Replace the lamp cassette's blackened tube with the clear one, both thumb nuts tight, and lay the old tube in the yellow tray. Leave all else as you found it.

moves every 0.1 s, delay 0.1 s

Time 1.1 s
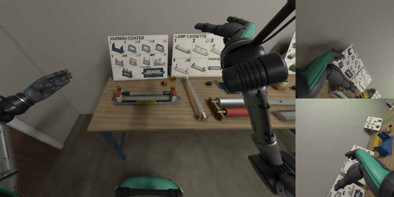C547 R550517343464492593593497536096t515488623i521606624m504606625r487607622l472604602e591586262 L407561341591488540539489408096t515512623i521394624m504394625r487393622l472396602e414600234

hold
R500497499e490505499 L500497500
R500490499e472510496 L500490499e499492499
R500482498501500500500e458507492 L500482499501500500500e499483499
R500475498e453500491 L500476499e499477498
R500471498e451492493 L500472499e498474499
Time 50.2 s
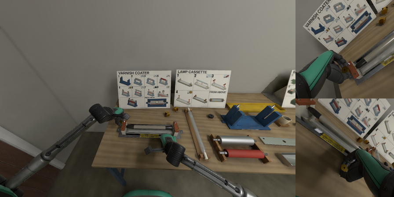C541 R522646313500600500504500600019t515529624i521563625m504564625r488558622l472560609e593596242 L456623339500600500489500401018t515471624i521439625m504436625r487443622l472441609e397588252

L479504462500495500500t502484495i500507498m500507497
L480507462499495500500t502482494i500508497m500508497
L483516468499495500500
L487526475499496500500
Rt502513497i501493498m499495499 L492531485t501486496i499507498
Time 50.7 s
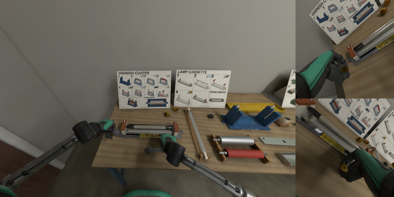C541 R522646313500600500504500600019t515529624i521563625m504564625r488558622l472560609e594596242 L448628323500600500496500400018t515470624i521438625m503436626r487443622l472441609e388582238

L496532493t500489497i499506498m501507497
L499529498e505506496
L500524500e505506499
L501517501t501485495i500507498e505505499
L501511501t501488497i500505499e504504499
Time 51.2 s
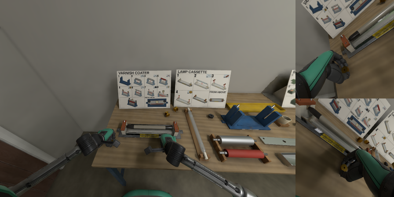C541 R522646313500600500504500600019t515530624i522563625m503564626r488558622l472560609e594596242 L446643321500600499497499400018t515470624i521438625m504436625r487443622l472441609e389584233

L500506500
hold
Lt500488497
hold
Rt501509497i499495498m501496498 Lt500491498i499504499m500505499
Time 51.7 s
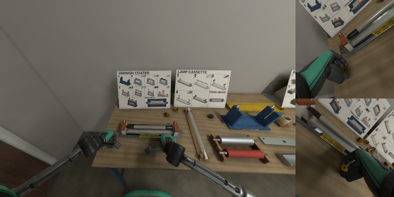C541 R522646313500600500504500600019t516530624i522563625m503564626r488558622l472560609e593596242 L446645321500600499497499400018t515470624i521438625m504436625r487443622l472441609e389584232

R500500500t500503499i500498499m500499499 L500499500t500497499i500501499m500502499
Rt500499500i500501500m500501500r500501500 L500498500t500501500i500499500m500499500r500499500l500499500
R500498500t500499500i500501500m500501500r500502500l500502500 L500498500t500501500i500499500m500499500r500498500l500498500
R500495500t500498500i500502500m500502500r500503500l500503500 L500495500t500502500i500498500m500498500r500497500l500497500
R500485500t500498500i500502500m500503500r500503500l500504500e502497506 L500487500t500502500i500497500m500498500r500497500l500497500
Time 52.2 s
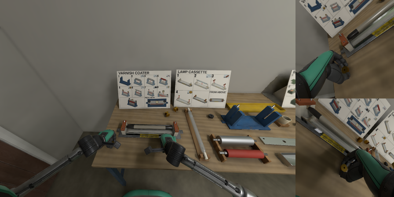C541 R522646313500600500504500600022t515528624i522565625m503566626r488559622l472561609e594596242 L446644320500600499497499400022t515472624i521437625m504434626r487442622l472440609e389584232

R500473500t500495500i500505500m500506500r500507500l500507500 L500476500t500505500i500493500m500495500r500493500l500493500
R501459501t500490500i500511500m500510500r500514500l500512501 L500465501t500510500i500488500m500490499r500487500l501487500
R503453504t500486500i499515500m501513500r500519500l499517501 L501458503t500515500i500484500m500485499r500483500l499482501
R513461517t500483500i499518500m501516499r500516501l499521500 L507461512t500518500i500482500m500483500r500479500l500477499
R525476530t500482500i499518500m501517499r500520500l500520497 L515470523t500519500i500482500m500482500r500477500l500482498
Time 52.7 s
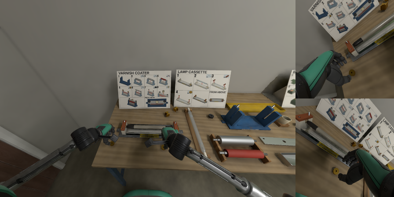C541 R524627316500600501504499600052t515514624i522581625m504581626r488579622l471581610e596594248 L447627322500600500498500400054t515487624i521419625m504419625r487422622l472419610e387581237

R533490540t500484500i499515500m500515500r500518500l501516496 L522483534500500501500t500515500i500485500m500486500r500482500l501487497
R535497542r500513499 L525493538r500489499
R531500538i500504500e511487511 L523498535l500496499
R527499533 L519499529l500497499
R521499525 L515499522
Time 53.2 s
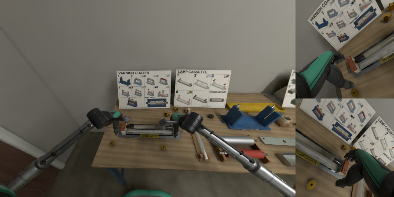C541 R538625333500600499504501600083t515498624i521596625m504596626r487596622l472595607e600588251 L457623337499600499498499400083t515502624i521404625m504405625r487404621l472405607e397590250

R515499518 L511499517501499499500
R508499510 L506500509
L502500503501500500500l500499500
hold
hold
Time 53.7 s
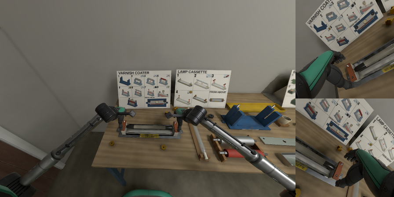C541 R544625340500600500504500600083t515497624i521596625m504596626r487596621l472596607e602586254 L461623344499600500498500400083t515503624i521404625m504405625r487404621l472404606e404592257

hold
hold
R500510499 L500510500
R500519499 L500519500500500499500
R499523499 L500523499
R499519500 L500519499
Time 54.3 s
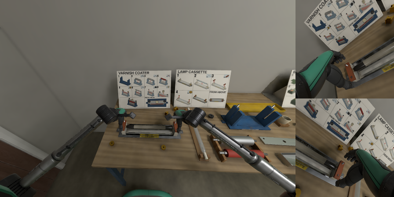C541 R544630339500600500504500600083t515497624i521596625m504596626r487596621l472596607e601588253 L461627344500600500498500400083t515503624i521404625m504405625r487404621l473405607e404593255

R500511500 L501512500
L500505500
hold
hold
Rt500503500i500497500m500498500r500497500l500497501 Lt500497500i500503500m500503500r500504500l500503501
